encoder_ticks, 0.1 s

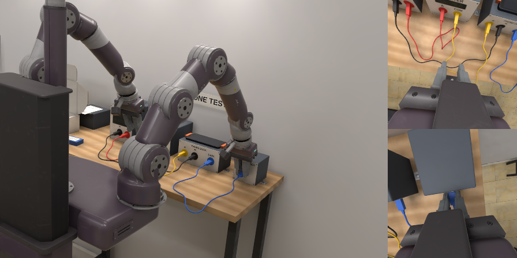R joints 10 31 10 101 11 19 -19, 534 -260 51, 34 0 -94, 0 -100 0, 16. L joints -18 -2 11 127 -15 25 32, 390 106 148, 35 0 -94, 2 -100 0, 28. Torso joints 646. Base. Camera -782 -817 657, 82 48 -31, 53 -84 9
2163,2397,2162,3201,2170,2264,1826,16,1841,2022,2176,3496,1875,2333,2411,28,646,0,0,2048

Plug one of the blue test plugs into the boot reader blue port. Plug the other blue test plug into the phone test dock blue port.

2159,2415,2156,3177,2162,2271,1838,0,1842,2025,2176,3493,1877,2333,2408,28,645,0,0,2048
